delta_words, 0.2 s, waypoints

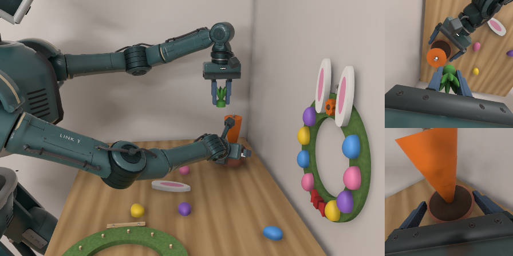R 127 475 1113, 35 41 84, 92 -1 -38, 109. L 90 305 1121, 0 100 0, -99 0 -11, 30. Base. Camera 1317, 0 33 94, 100 0 0

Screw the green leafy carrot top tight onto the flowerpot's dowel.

R right 0 tipaway 0 close 3 L right 0 close 4 B500500500
